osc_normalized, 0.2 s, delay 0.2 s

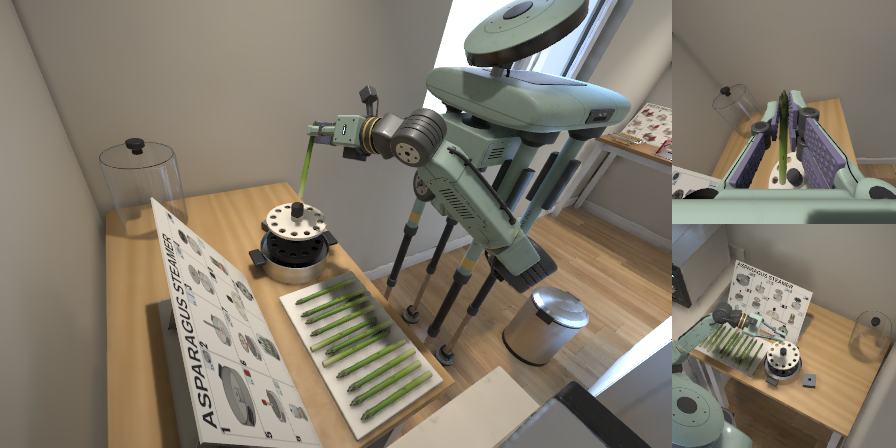R 632 -25 1194, 26 -92 -29, -93 -16 -33, 10. Base. Camera 925 543 1423, -45 -67 -59, -87 47 12

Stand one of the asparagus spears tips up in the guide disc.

[0.077, -0.072, -0.157, -0.130, 0.147, 0.020, 0.87, 0.000, 0.000, 0.000]
